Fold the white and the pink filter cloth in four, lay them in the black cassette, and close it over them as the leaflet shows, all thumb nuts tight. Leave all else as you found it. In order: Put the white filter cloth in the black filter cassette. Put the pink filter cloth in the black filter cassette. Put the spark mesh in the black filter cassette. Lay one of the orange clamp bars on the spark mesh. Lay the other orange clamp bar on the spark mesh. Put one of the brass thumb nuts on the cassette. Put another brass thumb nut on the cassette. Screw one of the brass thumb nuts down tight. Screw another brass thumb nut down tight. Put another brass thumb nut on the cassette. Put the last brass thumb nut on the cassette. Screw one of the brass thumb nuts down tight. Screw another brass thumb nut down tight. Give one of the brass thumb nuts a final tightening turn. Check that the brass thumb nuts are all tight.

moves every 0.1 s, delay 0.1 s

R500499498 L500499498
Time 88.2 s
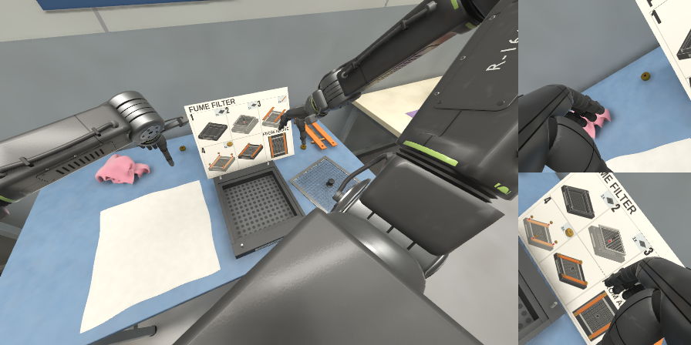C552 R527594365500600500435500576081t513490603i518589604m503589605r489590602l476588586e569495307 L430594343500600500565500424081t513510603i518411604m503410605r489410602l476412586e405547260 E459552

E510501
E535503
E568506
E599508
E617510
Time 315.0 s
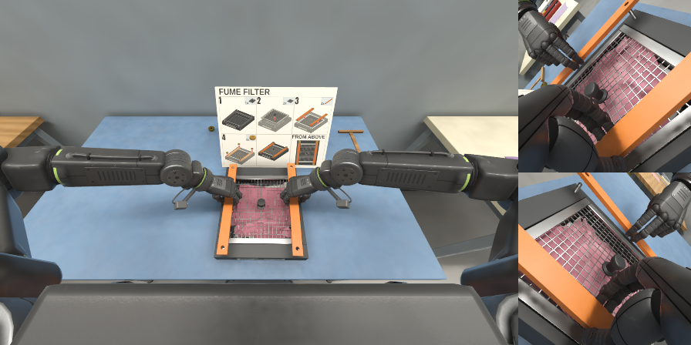C555 R528630314500600503400500502022t513522604i519557605m506556604r491536547l482535543e614561284 L475630314500600505400500499023t513479604i520444605m506443605r492464547l482465543e388558289 E500555

hold
R499499499498498500500
hold
hold
hold
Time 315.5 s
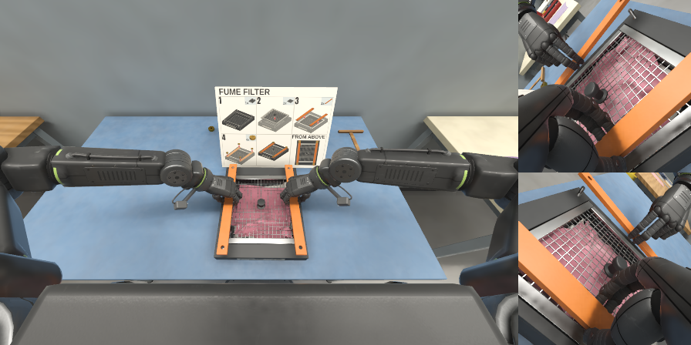C555 R527630313500600501400500499022t513522604i519557605m505556605r491536547l482535543e613562285 L475630314500600505400500499023t513479604i520444605m506443605r492464547l482465543e388558289 E500555

R500499499500501500500
R500498499500502500500
hold
hold
hold
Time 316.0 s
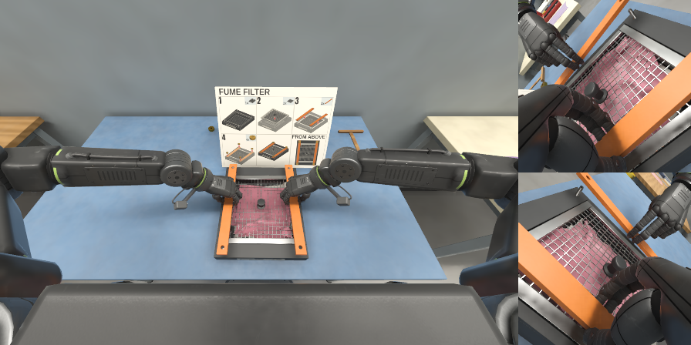C555 R527630314500600500400500500022t513522604i519557605m505557605r491536547l482535543e613562285 L475630314500600505400500499023t513479604i520444605m506443605r492464547l482465543e388558289 E500555

hold
R500500498501500500500 L500500499501500500500
R500501498502500500500 L500501499502500500500
R500502498503500500500 L500502498503500500500
R500503498504500500500 L500502498503500500500e501499501
R499503498504500500500 L500503498504500500500
R499503498505500500500 L500503498504501500500
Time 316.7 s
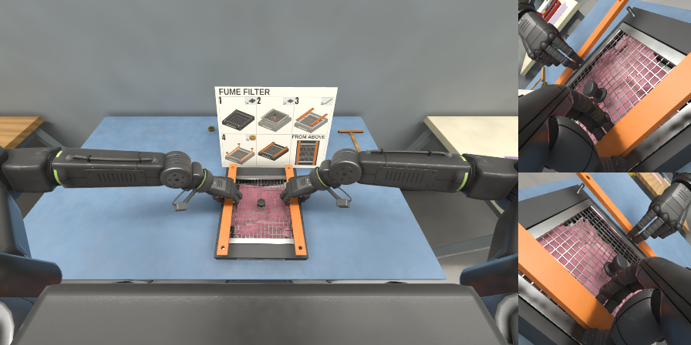C555 R527631313500600503400500500022t513522604i519557605m505557605r491536547l482535543e614562284 L475631314500600508400500499023t513479604i520444605m506443605r492464547l482465543e388558289 E500555

R500502498505500500500e500498500 L501503498504501500500
R501502499505501500500 L501502498503500500500
R501501499 L501501499
L500501499502500500500
R500500499 L500500499501500500500
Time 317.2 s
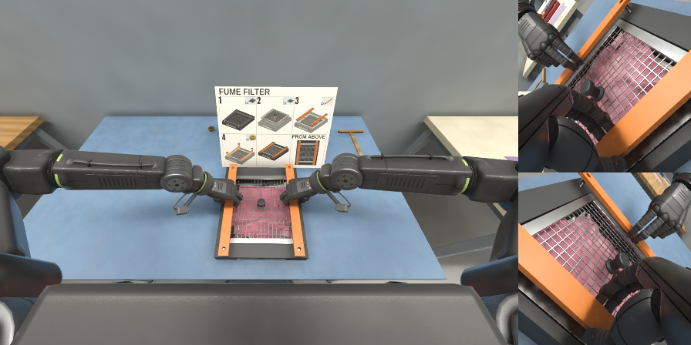C555 R528632314500600509400500501022t513522604i519557605m505557605r491536547l482535543e614562284 L475632314500599512400500499023t513479604i520444605m506443605r492464547l482465543e388559289 E500555

hold
hold
hold
R500502498 L500502499
R500504498 L500504499
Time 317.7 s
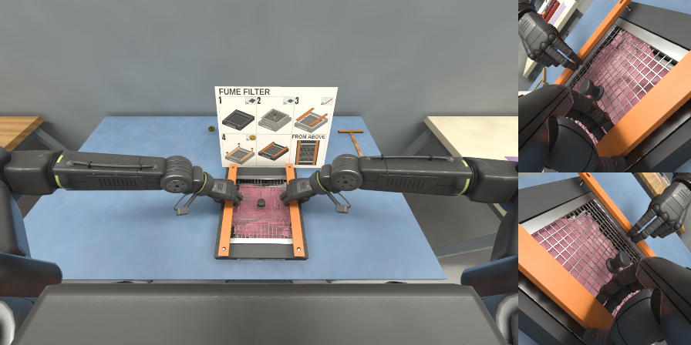C555 R528632314500600509400500501022t513522604i519557605m505557605r491536547l482535543e614562284 L475632314500599512400500499023t513479604i520444605m506443605r492464547l482465543e388559289 E500555

R500507498 L500507499
R500507499 L500507499
R500505499
L500502498
hold
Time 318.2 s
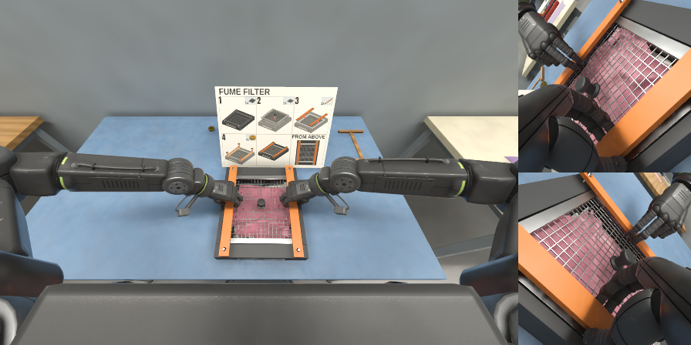C555 R528635313500600509400500501022t513522604i519557605m505557605r491536547l482535543e614563284 L475635314500599512400500499023t513479604i520444605m506443605r492464547l482465543e388560289 E500555

hold
hold
Rt502520493i499490497m499490496 L500500499t503481495i499509498m499509497
Rt500507498i500497499m500497499 Lt501494499i500503499m500503499
Rt500499500i500501500m500501500 L500499499t500501500i500499500m500499500
Rt500499500i500501500 Lt500501500i500499500m500499500
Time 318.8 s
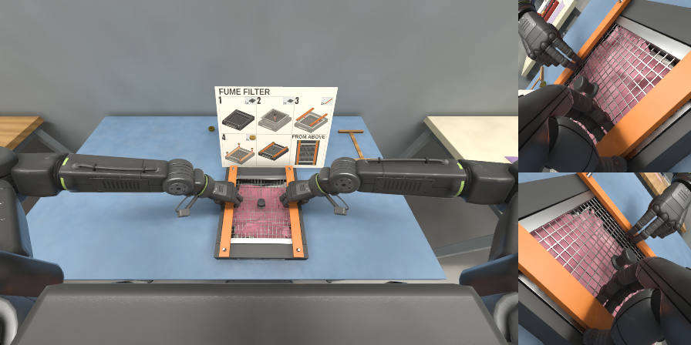C555 R528635313500600509400500501023t513521604i519557605m505557605r491536547l482535543e614563284 L475635314500599512400500499024t513479605i520443605m505443605r492464547l482465543e388560289 E500555

Rt500499500i500502500m500502500 Lt500501500i500498500m500498500
Rt500498500i500502500m500502500 Lt500502500i500498500m500498500
Rt500494500i500506500m500506500r500499501l500500501 Lt500506500i500494500m500495500r500501501l500501501
Rt500489500i500511500m500511500l501498502 Lt500510499i500489500m500490499r500502503l500500502
Rr500499505l500499504 Lt500509500m500490500r500501505l500501503
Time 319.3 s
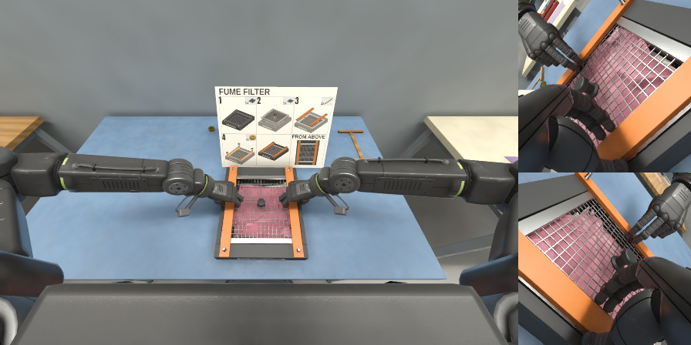C555 R528635314500600509400500501031t512517604i519561605m505561605r491536547l482535543e614563284 L475635314500599512400500499031t513483605i520440605m505440605r492465547l482465543e388560289 E500555

Rt500494500r500499504l500499503 Ll501502505
Lr500500502
Rr500498503l500500501 Lr500500503l500500502
R499498499r500499503l500500501 L500498499l500500502
R500491499r500500502 L500491499
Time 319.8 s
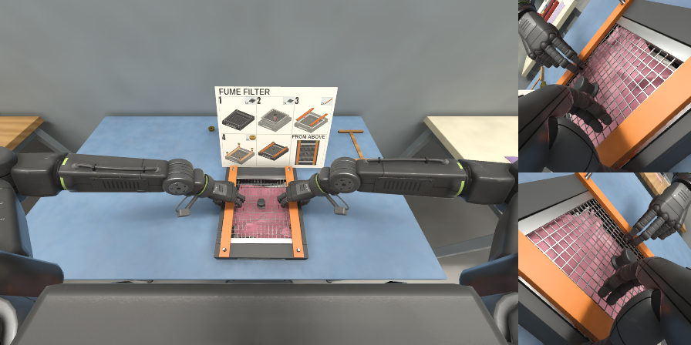C555 R528635314500600509400500501050t512508604i519570605m505570605r492534552l482533547e614563284 L475635314500599512400500499050t513492605i520430605m505430605r492466552l482467548e388560289 E500555

R502482499r500500501l501500501 L499482499r500500502
R511471498500502500500r500501501l501500501 L494471498500499500500
R523464497500505501500l500500501 L487463497499497500500
R541464496499509502500l500500501 L478462495498493499500
R557467494499513503500l500500501 L469464494498490499500
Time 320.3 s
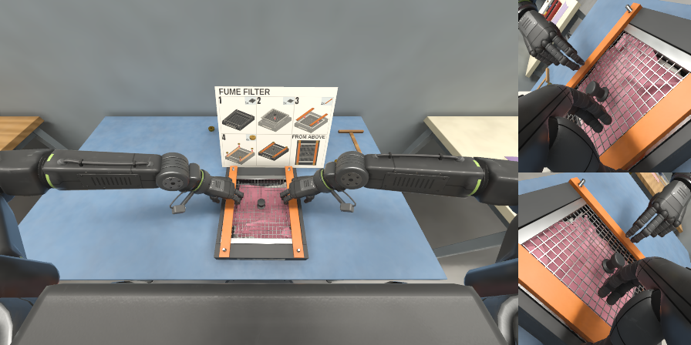C555 R532626313500600510400500504050t512508604i519570605m505570605r492534555l482533548e619559276 L473626313500599512400500497050t513492605i520430605m505430605r492466555l482467550e384555284 E500555

R569471493499516503500 L462467494497489499500
R575473493498518503500l500500501 L459469493497488500500
R577474493498518503500 L457470493497488500500
R579475493498519503500 L457470494497487500500
R579475493498519503500 L456470494496487499500
